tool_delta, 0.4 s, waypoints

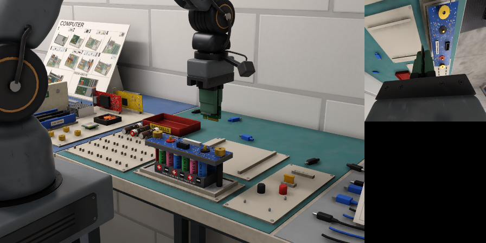R 58 254 949, 0 100 0, -65 0 -76, 4. Base. Camera 1213, 0 29 96, 100 1 0

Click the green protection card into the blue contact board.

R476536535499499501496 B500500500
